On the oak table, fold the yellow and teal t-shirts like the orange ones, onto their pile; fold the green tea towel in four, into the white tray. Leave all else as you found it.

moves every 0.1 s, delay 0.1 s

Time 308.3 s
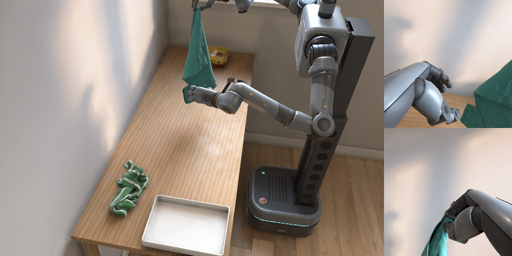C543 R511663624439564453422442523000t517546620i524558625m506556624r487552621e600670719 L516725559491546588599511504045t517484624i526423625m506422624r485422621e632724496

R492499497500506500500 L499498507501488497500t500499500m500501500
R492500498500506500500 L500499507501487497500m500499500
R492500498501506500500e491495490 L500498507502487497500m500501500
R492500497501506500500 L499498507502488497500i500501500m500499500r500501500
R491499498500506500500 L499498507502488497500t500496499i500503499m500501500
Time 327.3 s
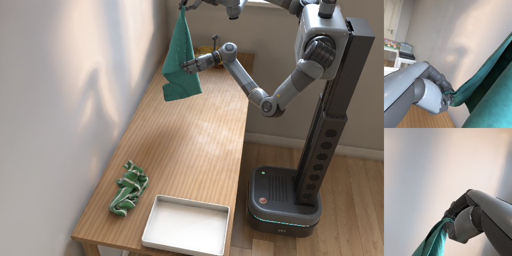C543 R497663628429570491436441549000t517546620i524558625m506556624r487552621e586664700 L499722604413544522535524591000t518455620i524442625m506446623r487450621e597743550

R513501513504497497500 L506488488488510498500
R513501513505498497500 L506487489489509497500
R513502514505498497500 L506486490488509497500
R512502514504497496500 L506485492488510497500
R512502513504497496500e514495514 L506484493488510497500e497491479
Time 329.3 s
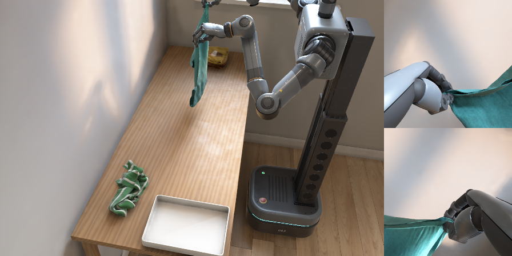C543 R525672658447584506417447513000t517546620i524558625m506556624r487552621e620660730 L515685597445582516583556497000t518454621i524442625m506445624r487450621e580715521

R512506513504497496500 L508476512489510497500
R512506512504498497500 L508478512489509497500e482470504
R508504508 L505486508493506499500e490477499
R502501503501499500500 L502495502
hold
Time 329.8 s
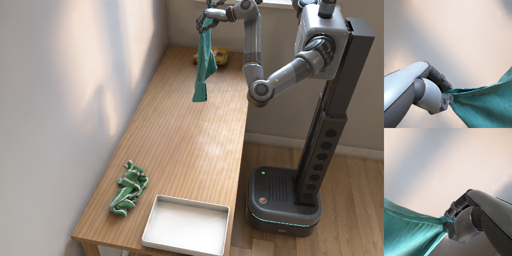C543 R530675665450586509414450507000t517546620i524558625m506556624r487552621e628659732 L519675602450586508583550476000t517454620i524443625m506445624r487450621e574704522

hold
R500500499
hold
hold
L501499501
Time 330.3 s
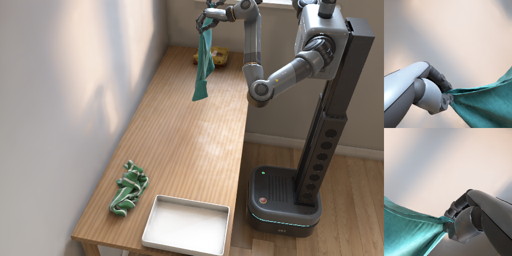C543 R530675664450586509414450506000t517546620i524558625m506556624r487552621e628659732 L518675602450586509583550476000t517454620i524443625m506445624r487450621e574704522

R501500500
hold
hold
hold
hold
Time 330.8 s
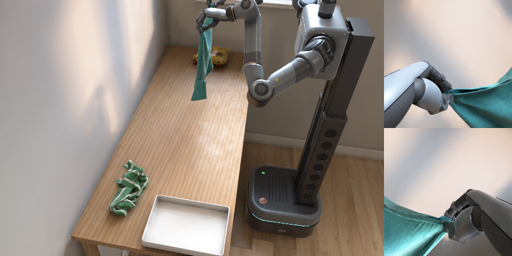C543 R530675664450586509414450506000t517546620i524558625m506556624r487552621e628659732 L519675602450586509583550476000t517454620i524443625m506445624r487450621e574704522

hold
hold
hold
hold
hold
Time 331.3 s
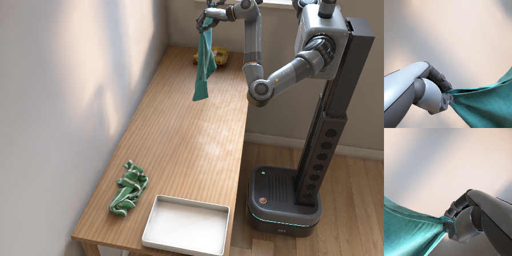C543 R530675664450586509414450506000t517546620i524558625m506556624r487552621e628659732 L519675602450586509583550476000t517454620i524443625m506445624r487450621e574704522

hold
hold
hold
hold
hold
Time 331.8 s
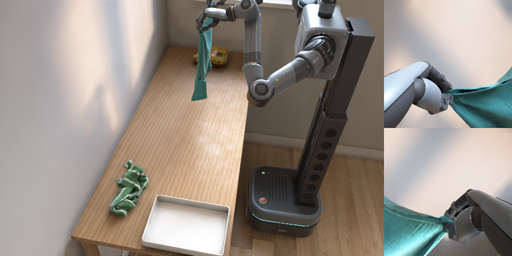C543 R530675664450586509414450506000t517546620i524558625m506556624r487552621e628659732 L519675602450586509583550476000t517454620i524443625m506445624r487450621e574704522

hold
hold
hold
hold
hold
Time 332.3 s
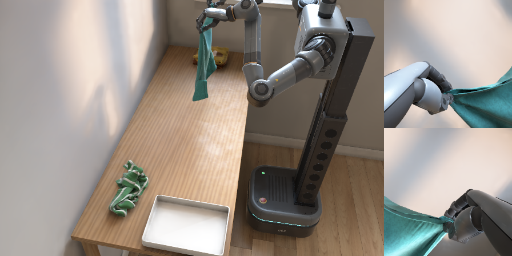C543 R530675664450586509414450506000t517546620i524558625m506556624r487552621e628659732 L519675602450586509583550476000t517454620i524443625m506445624r487450621e574704522

hold
hold
hold
hold
hold
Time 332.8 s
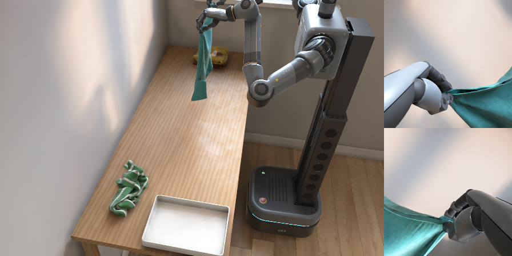C543 R530675664450586509414450506000t517546620i524558625m506556624r487552621e628659732 L519675602450586509583550476000t517454620i524443625m506445624r487450621e574704522

hold
hold
hold
hold
hold
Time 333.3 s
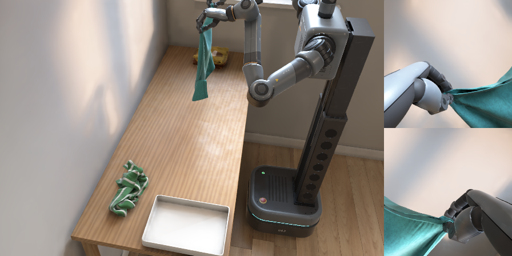C543 R530675664450586509414450506000t517546620i524558625m506556624r487552621e628659732 L519675602450586509583550476000t517454620i524443625m506445624r487450621e574704522

hold
hold
hold
hold
hold
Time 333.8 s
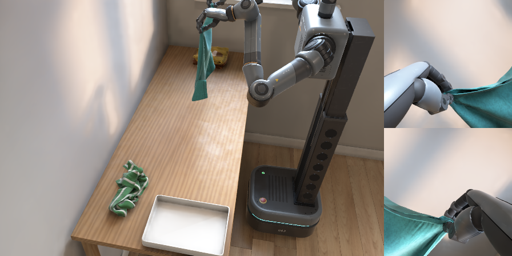C543 R530675664450586509414450506000t517546620i524558625m506556624r487552621e628659732 L519675602450586509583550476000t517454620i524443625m506445624r487450621e574704522

hold
hold
hold
hold
R509502502499500494500 L508503495499500494500
R518505503498500489500 L516505490498500488500
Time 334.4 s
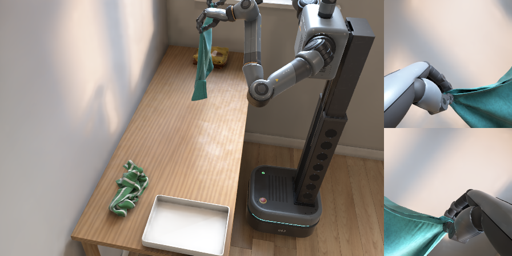C543 R530676664451587509413451507000t517546620i524558625m506556624r487552621e629659732 L519676602451587509584549476000t517454620i524443625m506445624r487450621e574704522

R523506502497500487500 L521506490497500487500
R523507501498500487500 L521507491497500487500
R521509500498500487500 L519509493497500487500e499494497
R518510499498500487500 L517510495498500487500e500488492
R516511497498500488500e494512502 L517511495498500488500e502487489
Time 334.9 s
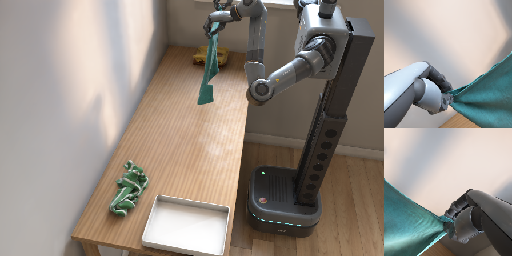C543 R541680665471595505405470508000t517546620i524558625m506556624r487552621e634656733 L529680597471596505592529474000t517454620i524442625m506445624r487450621e573703522

R517512496498500489500e484530505 L517513496498500489500e503488488
R517515496498500489500e479541504 L517514497498500489500e504489488
R516514498498500490500e477544501 L516514498498500490500e504491489
R510508500499500494500e484530499 L510508499499500494500e503494493
hold
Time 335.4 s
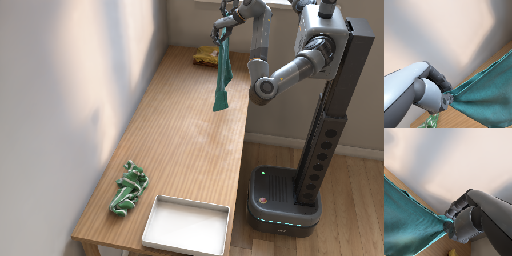C543 R551687663491600501401491509000t517546620i524558625m506556624r487552621e627671734 L539687595492600501596509474000t517454620i524442625m506445624r487450621e575697516

R501500499 L500500499t504475486
hold
hold
hold
hold
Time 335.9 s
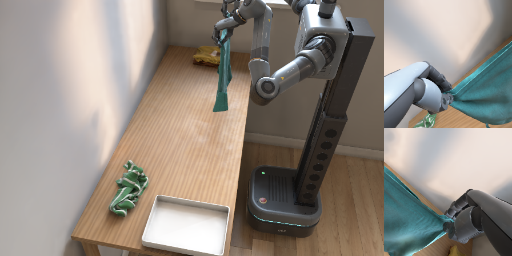C543 R552688663493600501401493509000t517546620i524558625m506556624r487552621e626674734 L540688595493600501596507474000t517453620i524442625m506445624r487450621e575697515

B498500500
B489500500
B474500500
R505498499500500500500 B461500501
R510496498 B458500501
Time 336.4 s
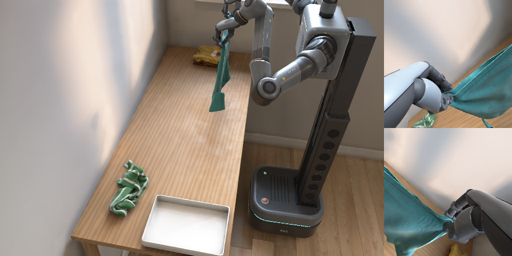C543 R555689663494600501401494509000t517546620i524558625m506556624r487552621e631674733 L542689595494600501596506474000t517453620i524442625m506445624r487450621e581697515

B464500501
B479500500
hold
hold
hold
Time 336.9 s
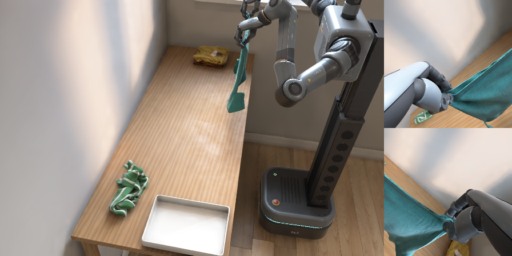C543 R575687660492600501401492509000t517546620i524558625m506556624r487552621e646674731 L563687591492600502596508474000t517453620i524442625m506445624r487450621e596697512

hold
hold
hold
hold
hold
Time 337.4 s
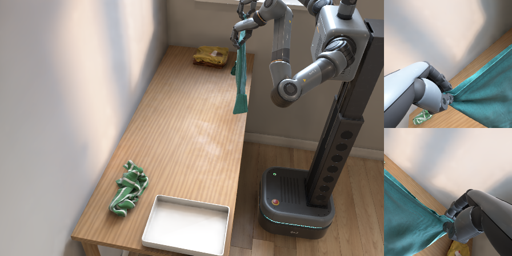C543 R573687660493600501401492509000t517546620i524558625m506556624r487552621e645674731 L561687592493600501596507474000t517453620i524442625m506445624r487450621e595697512

hold
hold
hold
hold
hold
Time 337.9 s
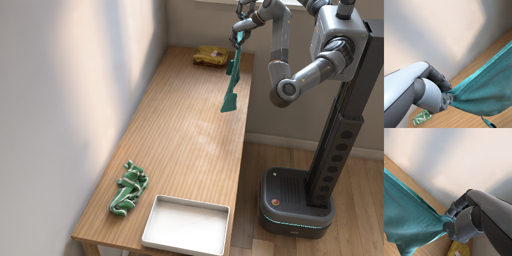C543 R571688661493600501401493509000t517546620i524558625m506556624r487552621e645674731 L559688592494600501596507474000t517453620i524442625m506445624r487450621e595697512

hold
hold
hold
hold
hold
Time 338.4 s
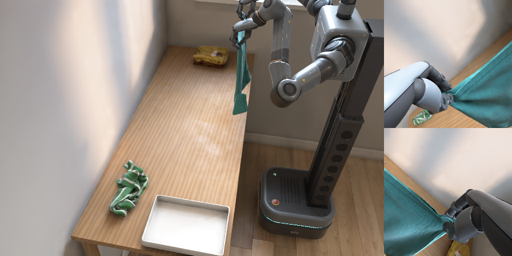C543 R571688660493600501401493509000t517546620i524558625m506556624r487552621e645674731 L559688592493600501596507474000t517453620i524442625m506445624r487450621e595697512

hold
hold
hold
hold
hold
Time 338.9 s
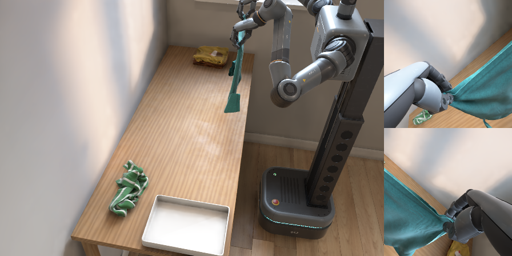C543 R571688660493600501401493509000t517546620i524558625m506556624r487552621e645674731 L559688592493600501596507474000t517453620i524442625m506445624r487450621e595697512

hold
hold
hold
hold
hold
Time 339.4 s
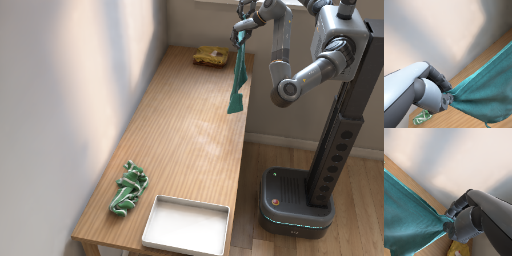C543 R572688660493600501401493509000t517546620i524558625m506556624r487552621e645674731 L559688592493600501596507474000t517453620i524442625m506445624r487450621e595697512

hold
hold
hold
hold
hold
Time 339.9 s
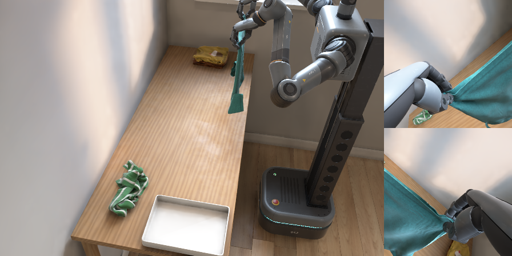C543 R572688660493600501401493509000t517546620i524558625m506556624r487552621e645674731 L559688592493600501596507474000t517453620i524442625m506445624r487450621e595697512

hold
hold
hold
hold
hold
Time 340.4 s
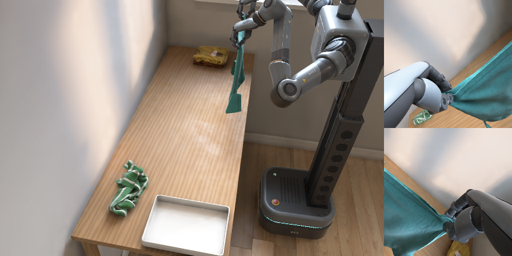C543 R572688660493600501401493509000t517546620i524558625m506556624r487552621e645674731 L559688592493600501596507474000t517453620i524442625m506445624r487450621e595697512

hold
hold
hold
hold
hold
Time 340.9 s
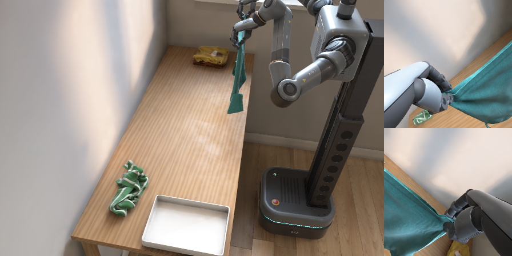C543 R571688660493600501401493509000t517546620i524558625m506556624r487552621e645674731 L559688592493600501596507474000t517453620i524442625m506445624r487450621e595697512

hold
hold
hold
hold
hold
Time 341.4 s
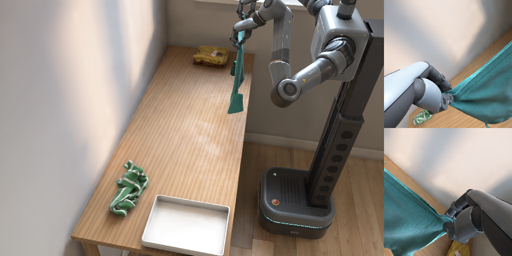C543 R572688660493600501401493509000t517546620i524558625m506556624r487552621e645674731 L559688592493600501596507474000t517453620i524442625m506445624r487450621e595697512

hold
hold
hold
hold
hold
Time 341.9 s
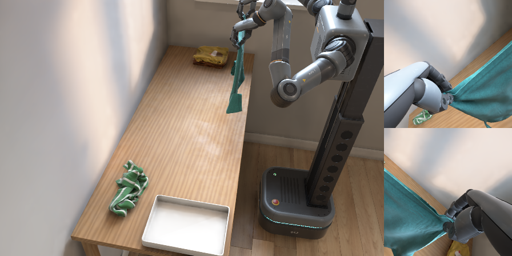C543 R572688660493600501401493509000t517546620i524558625m506556624r487552621e645674731 L559688592493600501596507474000t517453620i524442625m506445624r487450621e595697512

hold
hold
hold
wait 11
R500506506e491532498 L500507508e500495498
R499513513e489557495 L499514515e499489497
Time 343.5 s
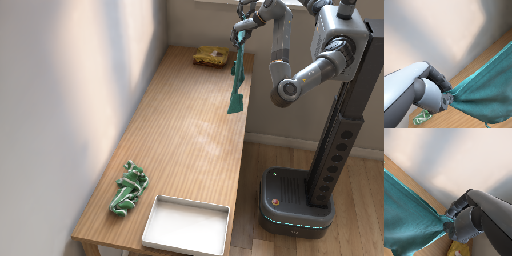C543 R572688660493600501401493509000t517546620i524558625m506556624r487552621e645674731 L559688592493600501596507474000t517453620i524442625m506445624r487450621e595697512

R498518518e497555494 L498516518e499488496
R498518519e505539495 L498516518e498489499
R498518516e512524499 L498517516e497496503
R499518514 L499518515
R498518514500500499500 L498519515
